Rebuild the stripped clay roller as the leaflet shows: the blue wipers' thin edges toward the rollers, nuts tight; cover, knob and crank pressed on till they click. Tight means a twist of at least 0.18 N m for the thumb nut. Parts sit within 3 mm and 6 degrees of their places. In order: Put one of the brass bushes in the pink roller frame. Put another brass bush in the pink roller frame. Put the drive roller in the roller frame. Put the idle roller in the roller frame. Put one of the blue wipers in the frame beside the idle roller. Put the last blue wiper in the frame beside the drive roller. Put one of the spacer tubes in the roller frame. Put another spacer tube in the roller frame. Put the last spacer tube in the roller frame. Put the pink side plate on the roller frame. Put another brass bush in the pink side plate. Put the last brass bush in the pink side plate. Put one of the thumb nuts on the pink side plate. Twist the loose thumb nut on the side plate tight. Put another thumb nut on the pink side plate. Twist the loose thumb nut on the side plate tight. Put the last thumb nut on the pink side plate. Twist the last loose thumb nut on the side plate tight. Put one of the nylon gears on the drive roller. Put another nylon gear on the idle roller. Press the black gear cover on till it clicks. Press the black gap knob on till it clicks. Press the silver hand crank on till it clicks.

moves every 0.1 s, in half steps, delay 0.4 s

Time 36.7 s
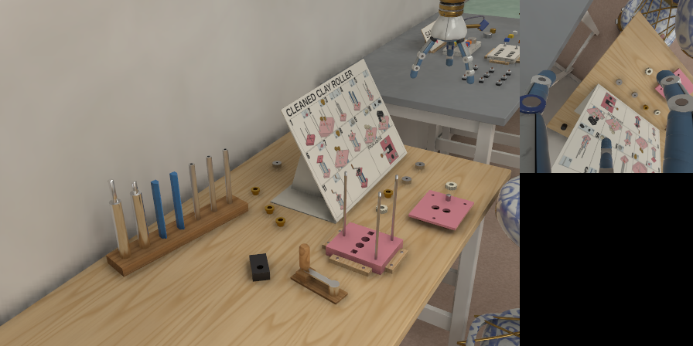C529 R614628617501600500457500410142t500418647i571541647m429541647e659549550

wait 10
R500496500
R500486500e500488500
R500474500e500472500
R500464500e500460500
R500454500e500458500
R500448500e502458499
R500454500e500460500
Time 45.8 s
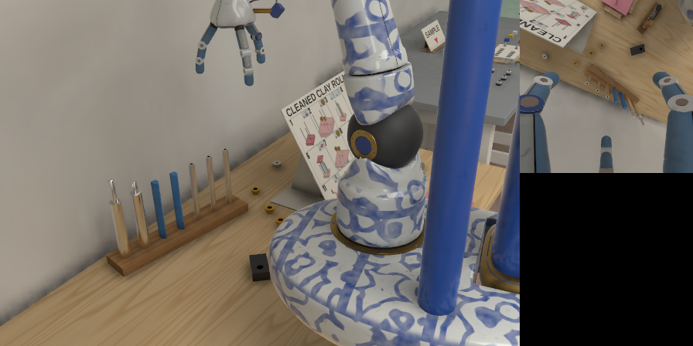C529 R482594540501600500428500430135t500424647i565538647m435538647e521512472

R503530545502554499500t500505500i496498500m504498500
R504530547502554499500t500507500i496498500m504498500
R503530545501552502500t500509500i496498500m504498500
R506532546501552502500t500507500i496498500m504498500
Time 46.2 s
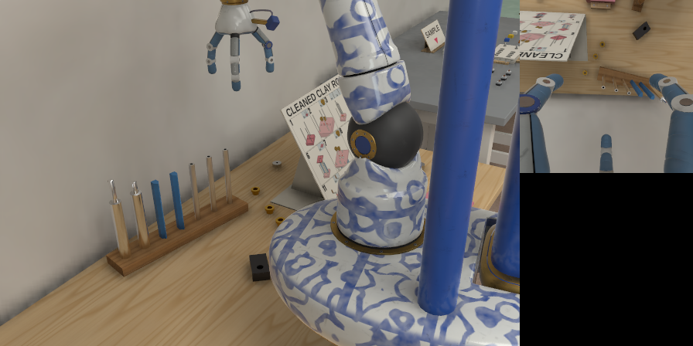C529 R482599549500600499408500461126t500429647i562536647m438536647e517515477

R506532546500554500500t500507500i494496500m506496500
R504538547500554500500t500505500i496497500m504497500
R503544545500552500500t500505500i494496500m506497500
R505552543502552499500t500505500m504498500
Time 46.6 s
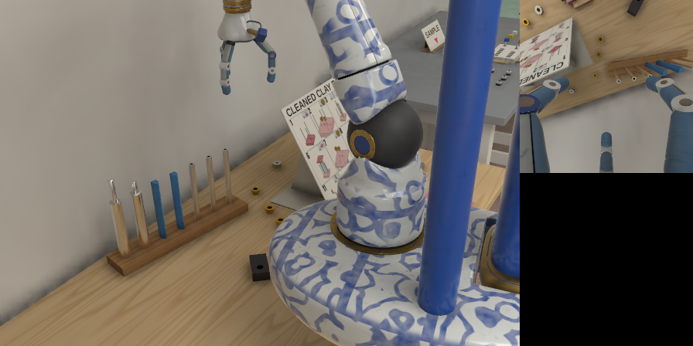C529 R483606559500600500400500500114t500438647i557533647m443533647e512520485

R504560541502548501500t500506500i494497500m506497500
R502566535501538502500t500505500
R502570527500530500500t500506500i496498500m506496500
R501574516502520499500i496497500
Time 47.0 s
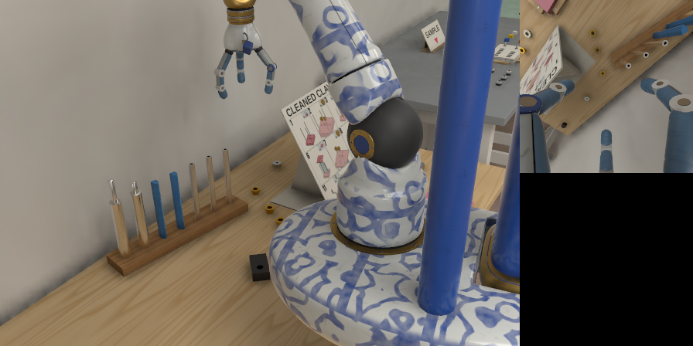C529 R484615569501600499409501540100t500444647i551529647m449530647e507527494

R500574508502512501500t500504500i494496500m506496500
R501574504t500504500i496497500
R501576502t500505500i494497500m504498500e484532517
R499576498t500505500m504498500
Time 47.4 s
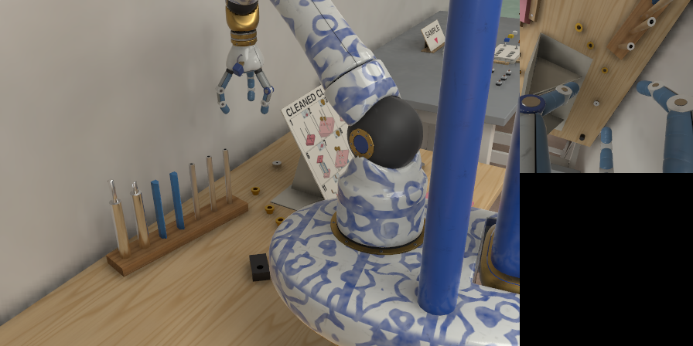C529 R485630576501600499423501564088t500451647i546527647m454526647e502537502

R499576498t500505500i494497500m504498500
R500574500t500505500m504497500
R500576500t500505500i494496500m506496500
R498576501t500505500m504497500
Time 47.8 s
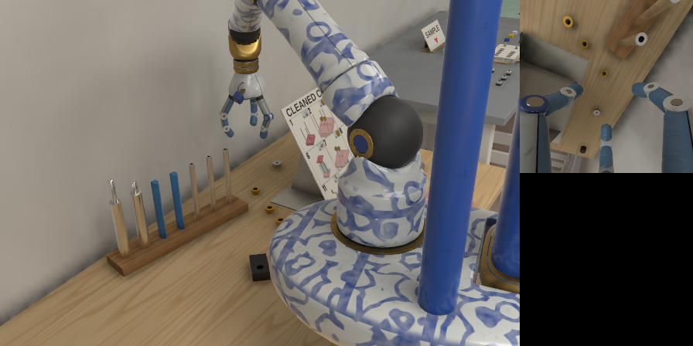C529 R485647577500600500425500566076t500456647i541523647m459523647e499544506

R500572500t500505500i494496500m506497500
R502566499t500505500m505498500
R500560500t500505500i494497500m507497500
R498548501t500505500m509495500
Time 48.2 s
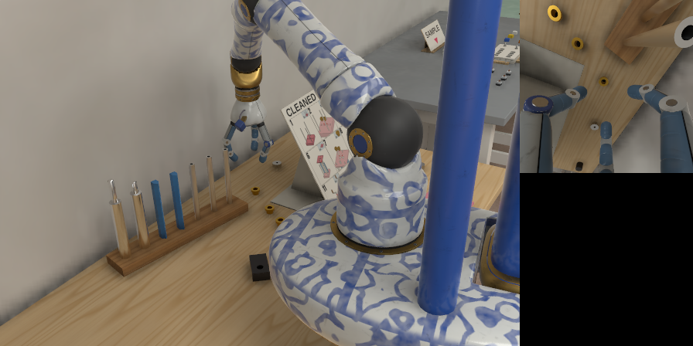C529 R485666577500600500425500566061t500463647i534519647m465520647e497555512

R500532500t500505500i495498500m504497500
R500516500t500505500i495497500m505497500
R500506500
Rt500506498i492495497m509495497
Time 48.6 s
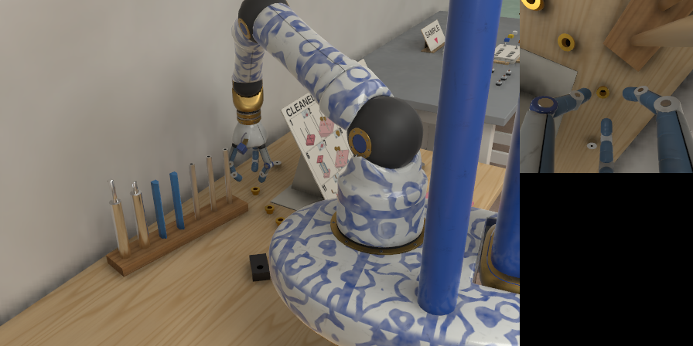C529 R485678577500600500425500566050t500468647i529516647m471517647e496562515

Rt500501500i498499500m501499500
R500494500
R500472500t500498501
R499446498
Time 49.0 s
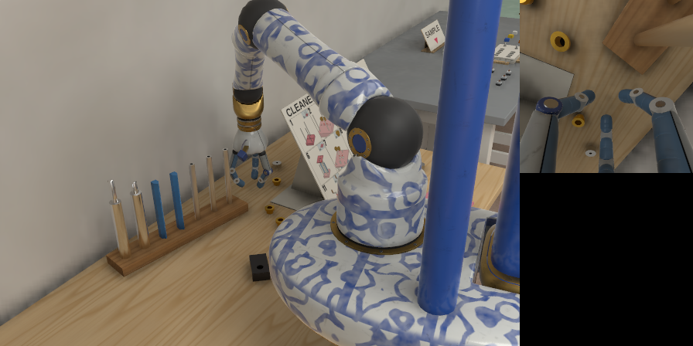C529 R485681577500600500425500566038t500474647i524514647m477514647e496565516

R499420498
R500402500
R505394503498502499500e505444469
R507392504498506499500
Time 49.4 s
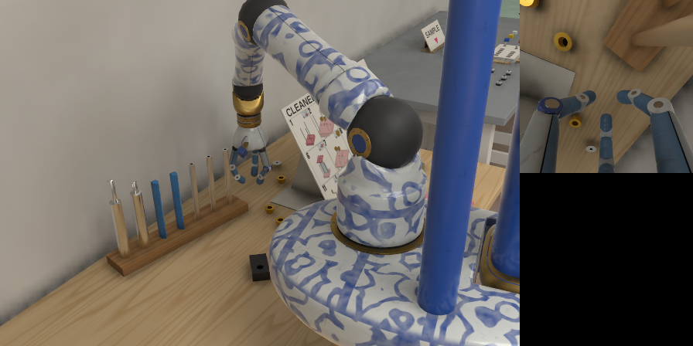C529 R485677577500600500425500566035t500475647i522513647m478513647e496563516

R511394509500512500500
R519396515500520500500
R530402522498528499500
R536414529498534499500
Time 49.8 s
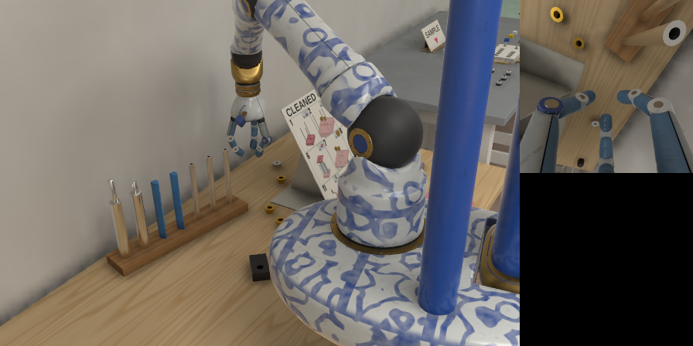C529 R485656577500600500426500567036t500474647i522513647m477513647e498550510

R538430530498536501500
R540450528498536501500
R538486528499534498500
R533522525499532498500
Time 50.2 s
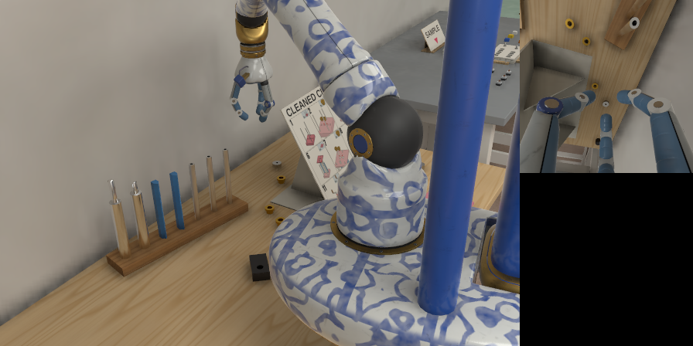C529 R490634581500600500439500579036t500474647i522513647m477513647e502541506

R520562519500522500500
R511592507500510500500
R502606501
R500608500
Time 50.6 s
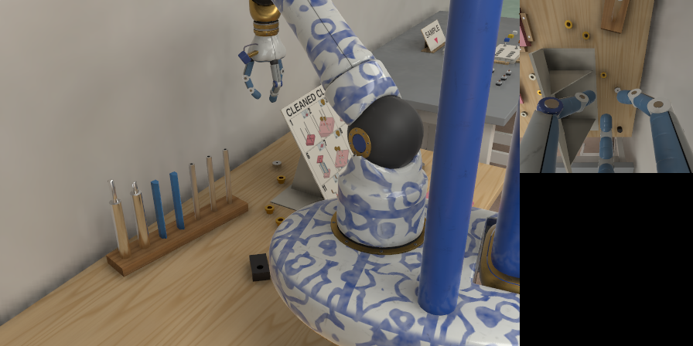C529 R498626587500600500462500592036t500474647i522513647m477513647e505541508

R500608500e488552522
R500608500e488556522
R500606500502500501500e490558522
R500598500e496556520
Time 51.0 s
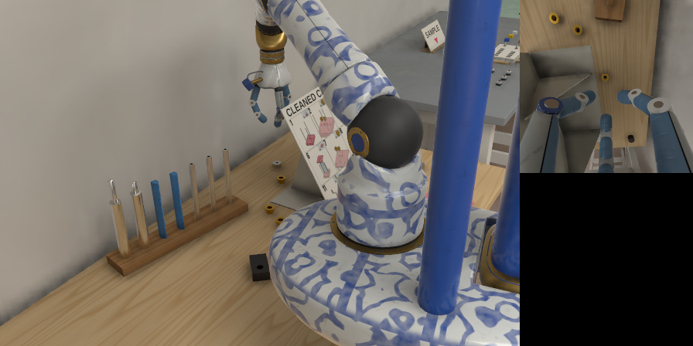C529 R501646589500600499469501595036t500474647i522513647m477513647e505549514

R500580500
R500556500
R499530498
hold
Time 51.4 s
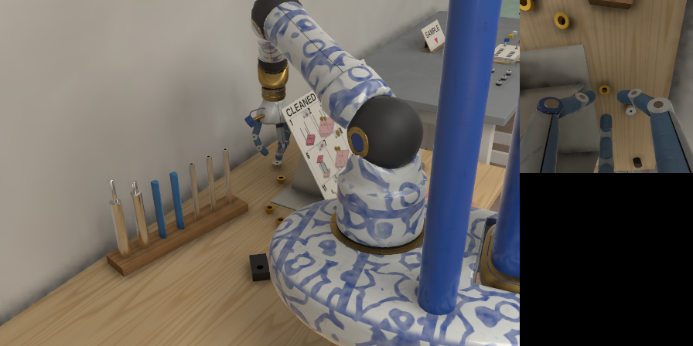C529 R501670589500600500469500595036t500474647i522513647m477513647e502562519

hold
hold
hold
hold
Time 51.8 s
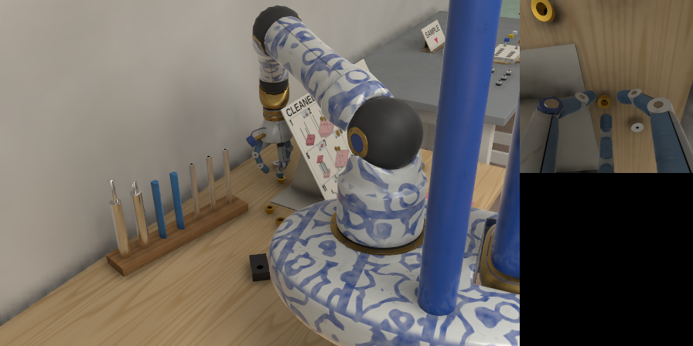C529 R501680588500600500468500595036t500474647i522513647m477513647e502570522

R511514509
R522528516
R519534513
R507530504
R502518499
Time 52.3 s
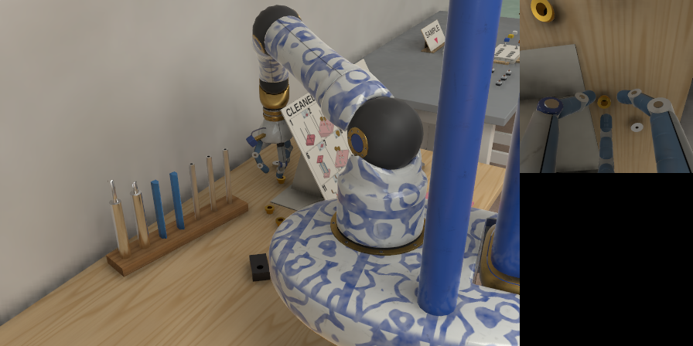C529 R501680589500600500468500595036t500474647i522513647m477513647e502570522

hold
hold
Rt500503500i498498500m503499500
Rt500505500i496497500m505498500
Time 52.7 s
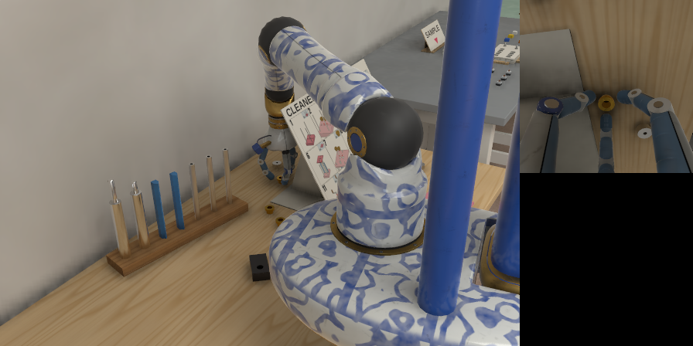C529 R504687591500600500468500595036t500474647i522513647m477513647e505576525

Rt500505500i496497500
Rt500505500i495498500m505497500
Rt500505500i495498500m505497500
Rt500505500i495498500
Rt500505500i495497500m505497500
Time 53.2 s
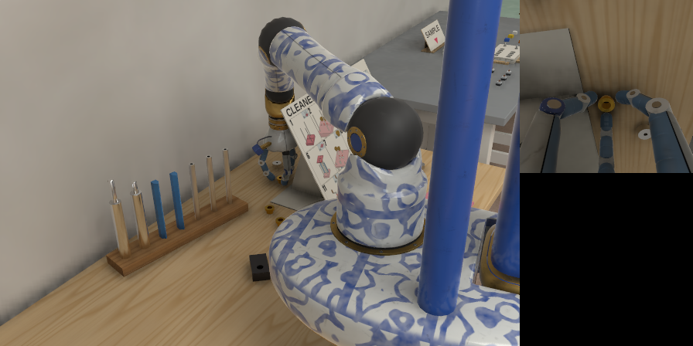C529 R504687591500600500468500595029t500478647i520511647m480512647e505576525

Rt500502499i497498498m504498498
Rt500505497i493495496m508495496
Rt500509495i489493493m512493493
hold
hold
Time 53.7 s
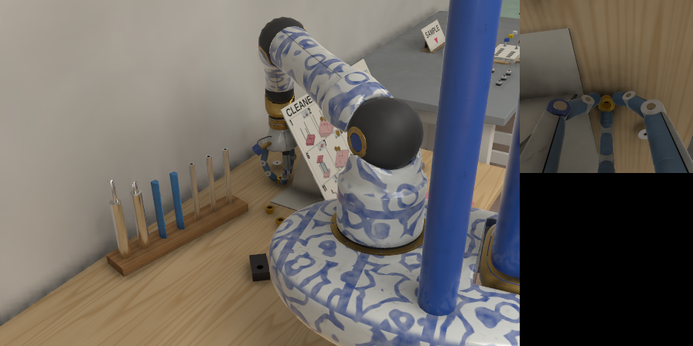C529 R504687591500600500468500595020t500482647i516509648m484510648e505576525

R500478500
R500454500i489495495
R500430500m510493494
R500412500
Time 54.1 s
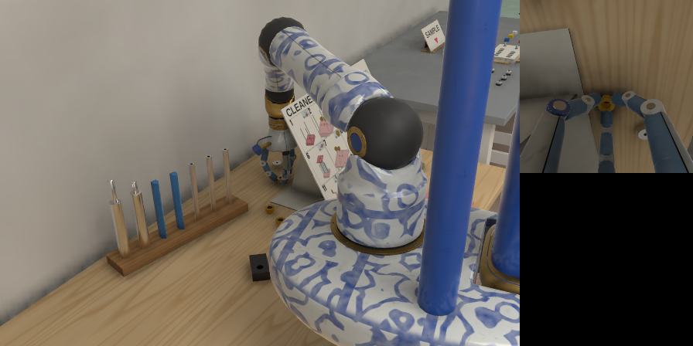C529 R504687591500600500468500595018t500483646i515508646m485509647e505576525

R500400500
R500394500
R500394500
R500394500
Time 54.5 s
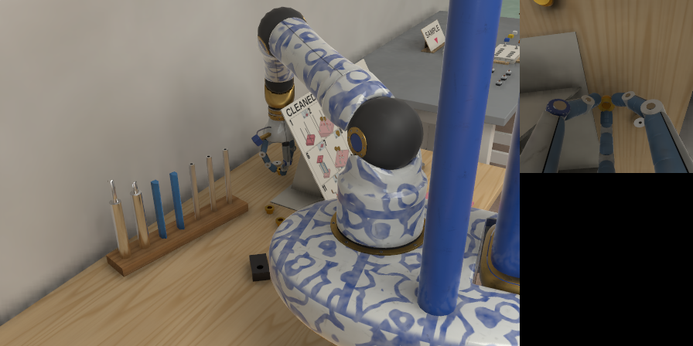C529 R504678591500600501468499595018t500483646i515509646m485509647e505570523

R500394500
R501394498e504458478
R505392494e503458474
R509396487
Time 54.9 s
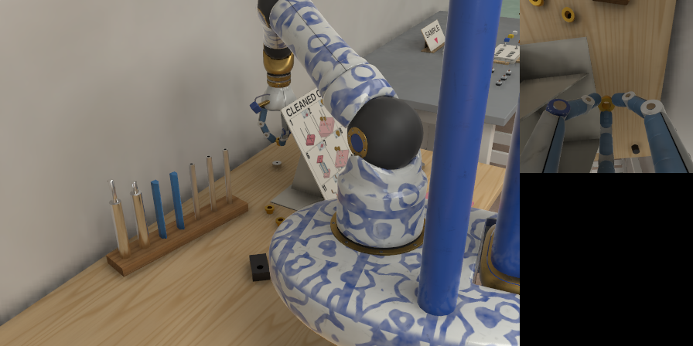C529 R504656591500600501469499595018t500483646i515509646m485508646e506556518

R518406471
R530418455
R541440435
R553462421i490493495m511494495
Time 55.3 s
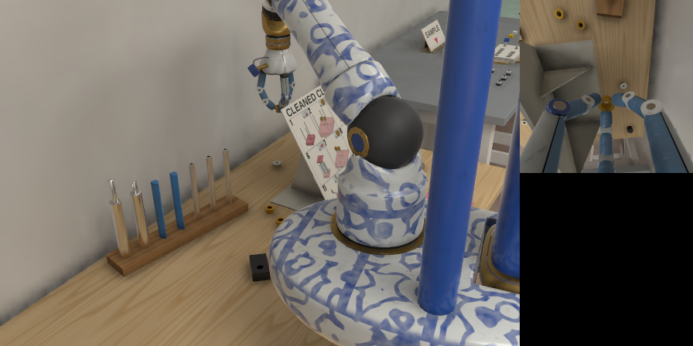C529 R504632590500600501469499595018t500483646i515509646m485508646e507545512

R557480414
R557496414
R554522417497498497500
R547548427
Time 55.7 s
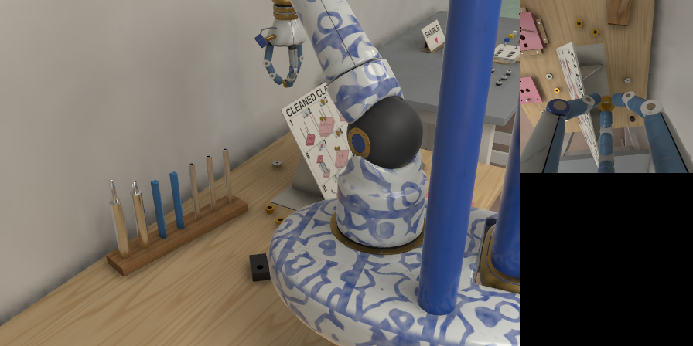C529 R511615581499600501469499595018t500483646i515509646m485508646e511531501

R533570450498500499500
R520582471
R509572487
R503552495
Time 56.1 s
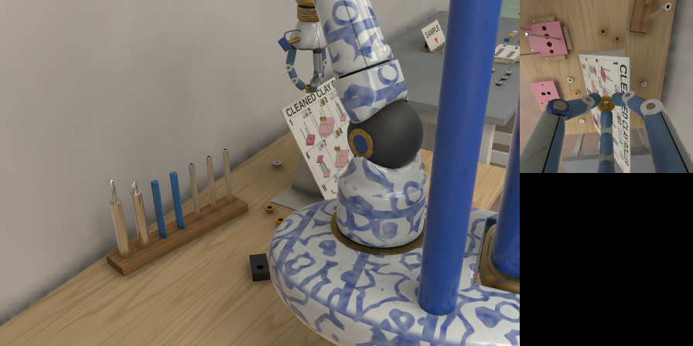C529 R523614562499600501469499595018t500483646i515508646m485509646e517519487

R501526498
hold
hold
hold
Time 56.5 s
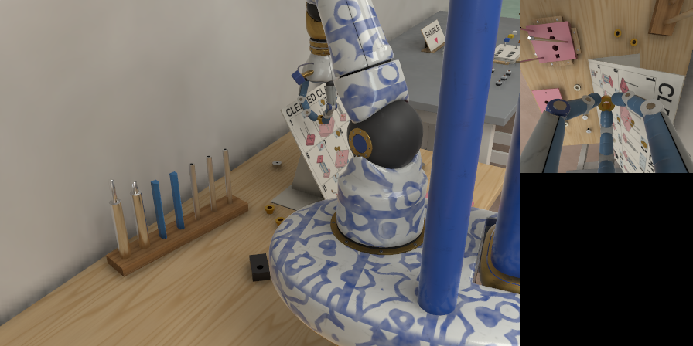C529 R528630555500600500469500595018t500483646i515508646m485509646e518520489

Ri489495495
B496504500
B488512500
B481519500
B476524500
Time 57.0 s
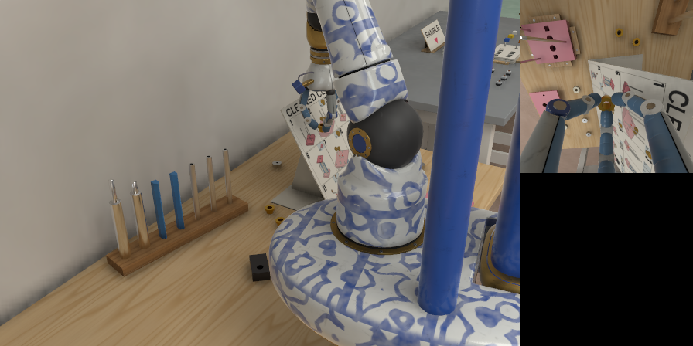C529 R528633554500600500469500595018t500483646i515508646m485509646e517521491

B473527500
B472527500
B475525500
B481520500
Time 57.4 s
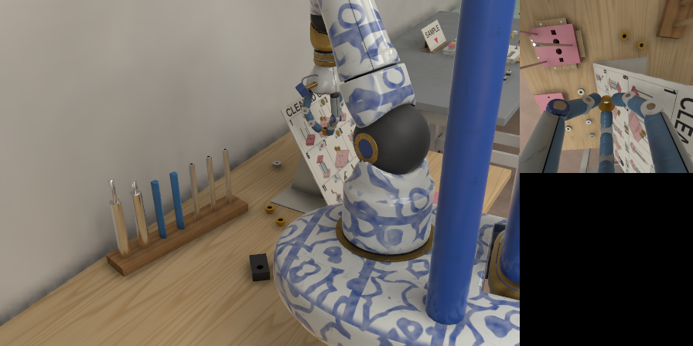C529 R530633548500600500469500595018t500483646i515509646m485509647e519521484

B488513500
hold
hold
hold
